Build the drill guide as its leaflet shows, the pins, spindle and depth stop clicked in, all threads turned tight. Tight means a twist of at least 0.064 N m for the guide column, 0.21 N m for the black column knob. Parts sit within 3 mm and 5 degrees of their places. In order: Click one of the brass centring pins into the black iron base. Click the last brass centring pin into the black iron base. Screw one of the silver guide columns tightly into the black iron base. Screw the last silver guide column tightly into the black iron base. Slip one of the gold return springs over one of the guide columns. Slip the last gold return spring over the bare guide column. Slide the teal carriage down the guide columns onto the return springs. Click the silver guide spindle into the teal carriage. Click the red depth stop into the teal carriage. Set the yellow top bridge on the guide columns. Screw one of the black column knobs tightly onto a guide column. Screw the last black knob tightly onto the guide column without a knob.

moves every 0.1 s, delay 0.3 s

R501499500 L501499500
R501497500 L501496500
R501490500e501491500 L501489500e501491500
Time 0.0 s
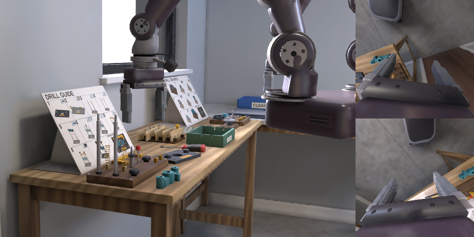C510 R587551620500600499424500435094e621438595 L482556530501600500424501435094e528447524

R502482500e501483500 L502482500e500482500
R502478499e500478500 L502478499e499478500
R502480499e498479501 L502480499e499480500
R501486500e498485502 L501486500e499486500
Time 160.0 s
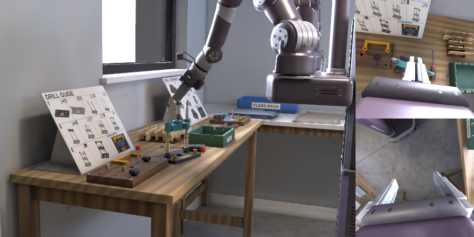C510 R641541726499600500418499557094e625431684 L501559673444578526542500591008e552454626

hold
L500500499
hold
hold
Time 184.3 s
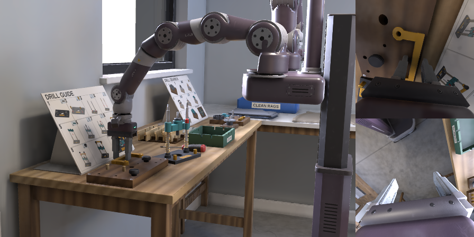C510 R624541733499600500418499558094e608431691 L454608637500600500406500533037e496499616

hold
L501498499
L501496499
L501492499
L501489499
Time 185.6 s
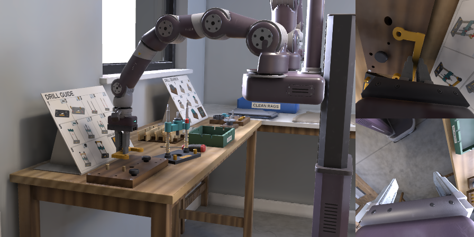C510 R624541733499600500418499558094e608431691 L455603637500600500406500533015e496494615

L508462505500501500500
L511449507499502500500
L512439509499503500500
L513437510500503499500
L516440512500503499500
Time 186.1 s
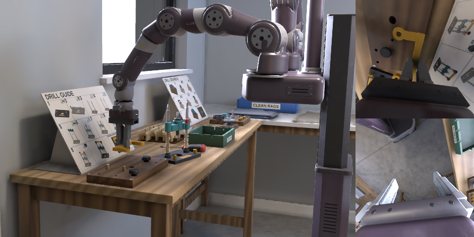C510 R624541733499600500418499558094e608431691 L456591639499600501406499534015e500480616

L519444515500504499500
L527456521499506499500
L534468528499507499500
L540480535500509499500
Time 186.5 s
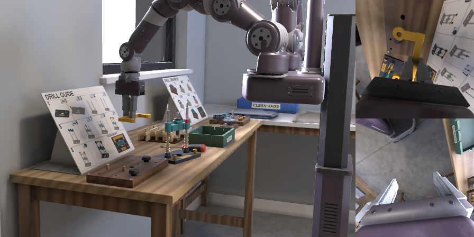C510 R624541733499600500418499558094e608431691 L462566644499600500408499538015e509461616

L543489537501510499500
L543495537500510499500
L540498534500509499500
L532502527501507500500
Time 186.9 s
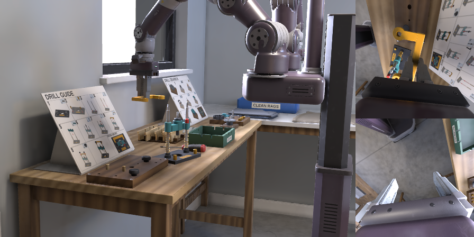C510 R624541733499600500418499558094e608431691 L476554657499600500413500548015e520454623

L522506518501505500500
L512508508
L504507502
hold
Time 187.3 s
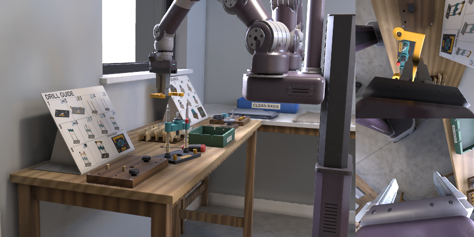C510 R625541733499600500418499558094e608431691 L491554670499600500419500558015e527454629

hold
hold
L502500502
L503501506
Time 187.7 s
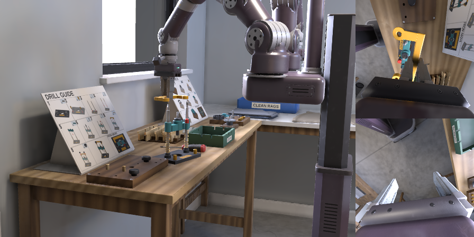C510 R624541733499600500418499558094e608431691 L493557672500600500419500559015e526455630

L504502510500501499500
L505502513
L504504510
L503505506
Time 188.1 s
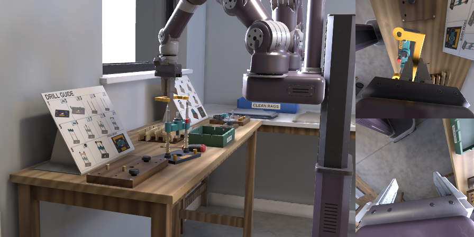C510 R625541733499600500418499558094e608431691 L494558675500600500420500560015e527456632

L502505502
L501505499
L500504498
L500502499
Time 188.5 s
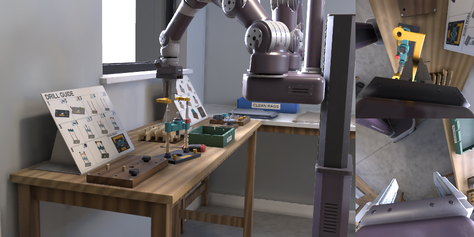C510 R624541733499600500418499558094e608431691 L495560678501600500420501560015e527459634

hold
hold
hold
L500501499
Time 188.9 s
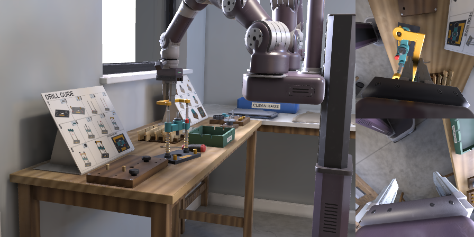C510 R624541733499600500418499558094e608431691 L495561678501600500420501560015e526460635

L500504499
L501507499
L501508499
L500508499
L500506499
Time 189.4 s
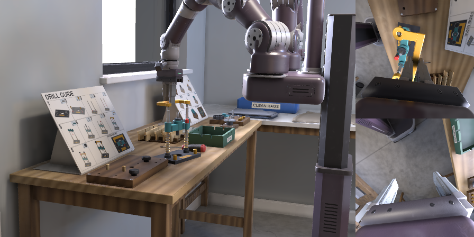C510 R625541733499600500418499558094e608431691 L495563678501600500420501560015e526461635

L500504499
L500502499
L500502499501500500500
hold
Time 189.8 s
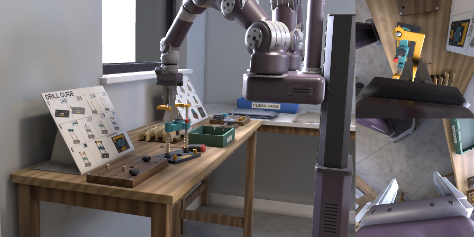C510 R624541733499600500418499558094e608431691 L495566678501600500420501560015e526463636

hold
L500502500501500500515
hold
L500500499
hold
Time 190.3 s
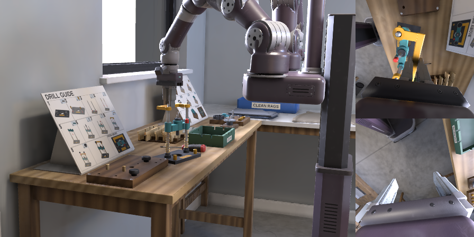C510 R625541733499600500418499558094e608431691 L495566678501600500420501560017e525463636

L501498498
L501493498
L501486496500497501500
L503479489500488501500
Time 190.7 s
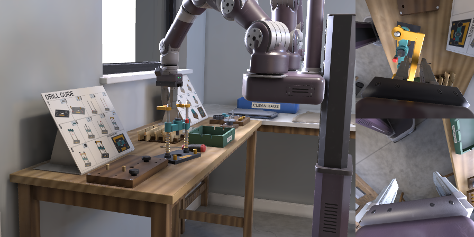C510 R624541733499600500418499558094e608431691 L495566678501600500420501560030e525463636

L505476481500478500500
L502480477500466500500
L498486476500456500500
L493492481500451500500
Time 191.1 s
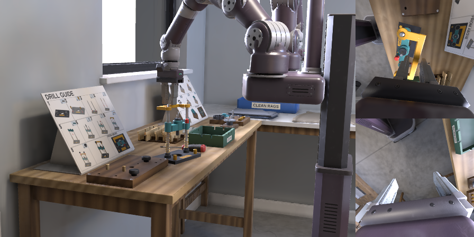C510 R624541733499600500418499558094e608431691 L496560676500600500413500550030e528456632

L489495486500450500500
L487497487500450500500
L487498487500450500500
L489498485500449499500
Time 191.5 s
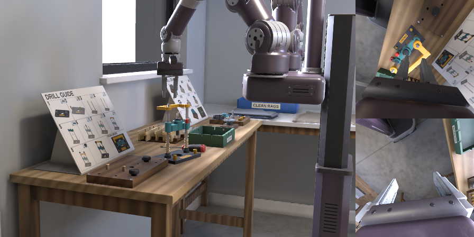C510 R625541733499600500418499558094e608431691 L494555667500600501401500488030e527451627

L490498484500449500500
L491498482500449500500
L492499481500450500520
L492500481500449500500
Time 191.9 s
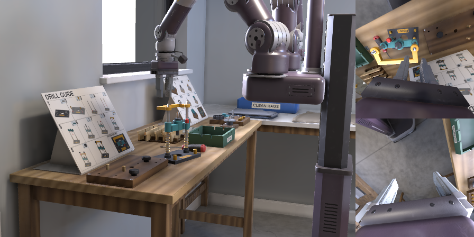C510 R624541733499600500418499558094e608431691 L489554662500600500436500424030e525451624

L493502481500449500500
L493510480500449500500
L493518480501449501500
L493527480501449501500
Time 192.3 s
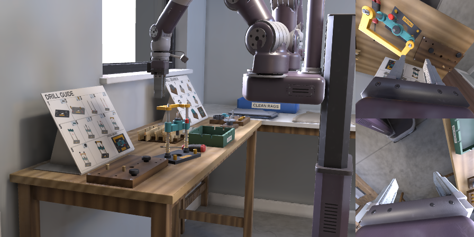C510 R625541733499600500418499558094e608431691 L486554655500600500505500400050e523450620

L493534480500449500500
L493539481500449500500
L492541481500449500500
L492542481500449501500
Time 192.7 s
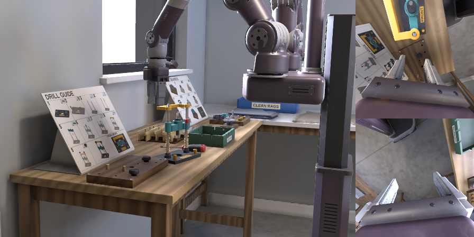C510 R625541733499600500418499558094e608431691 L483564646500600500572500430050e517455618

Re500501500 L493541480500449501500e479527500
L493540481501450501500
L494539482501454501500
L495534486500464501500
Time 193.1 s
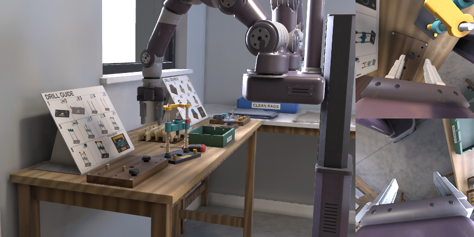C510 R624541733499600500418499558094e608431691 L480581639501600499600499498050e509466618

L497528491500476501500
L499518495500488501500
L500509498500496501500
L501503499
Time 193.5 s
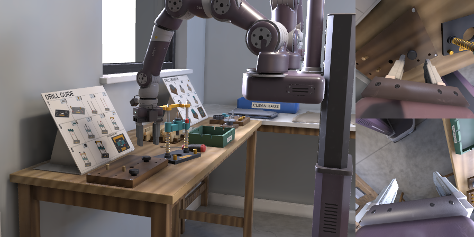C510 R624541733499600500418499558094e608431691 L477597632501600500583499555050e503478617

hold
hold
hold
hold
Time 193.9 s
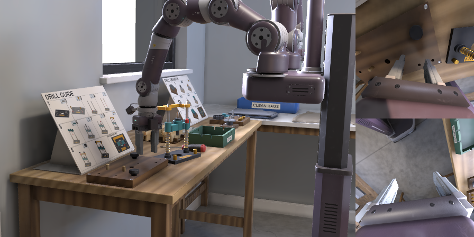C510 R624541733499600500418499558094e608431691 L477601631500600500579500561050e502480617

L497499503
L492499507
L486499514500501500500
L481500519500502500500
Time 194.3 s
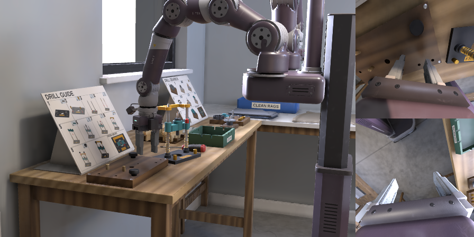C510 R624541733499600500418499558094e608431691 L477601632500600500579500561050e502480617

L478499522500502500500
L479499521501502500500
L484499516
L490499510500501501500
